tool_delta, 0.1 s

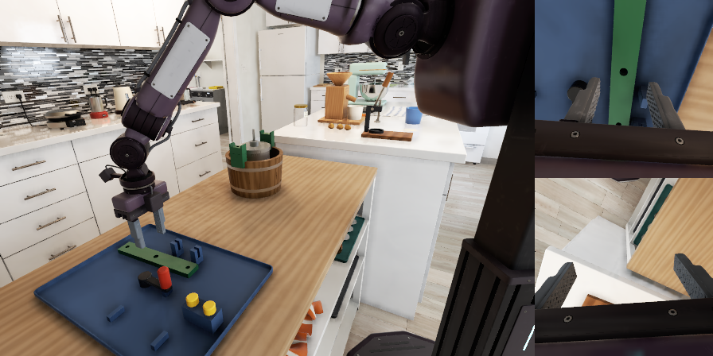R 477 6 908, 0 100 0, -100 0 -6, 110. L -286 363 548, 0 100 0, 43 0 90, 52. Base. Camera 440, -1 38 92, 100 3 0

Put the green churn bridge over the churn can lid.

R500500500500500500500 L499500511500500500501 B500500500
